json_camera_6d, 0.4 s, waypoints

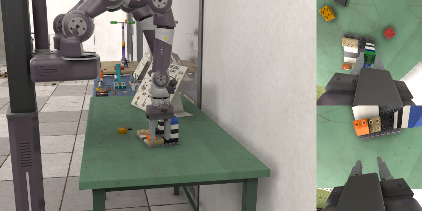R 6 118 1388, -1 98 21, 94 -7 34, 48. L 19 20 1609, 1 98 22, 94 -8 33, 31. Base. Camera 480, 0 -98 -22
{"right": {"position": [0.006, 0.118, 1.388], "rotation": [-0.348, -0.203, 0.915, 0.937, -0.069, 0.341], "gripper": 0.048}, "left": {"position": [0.019, 0.020, 1.609], "rotation": [-0.342, -0.204, 0.917, 0.940, -0.083, 0.332], "gripper": 0.031}, "base": [0.000, 0.000, 0.000]}

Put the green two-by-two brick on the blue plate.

{"right": {"position": [0.007, 0.119, 1.388], "rotation": [-0.345, -0.200, 0.917, 0.939, -0.070, 0.338], "gripper": 0.048}, "left": {"position": [0.018, 0.025, 1.611], "rotation": [-0.340, -0.194, 0.920, 0.940, -0.080, 0.331], "gripper": 0.000}, "base": [0.000, 0.000, 0.000]}
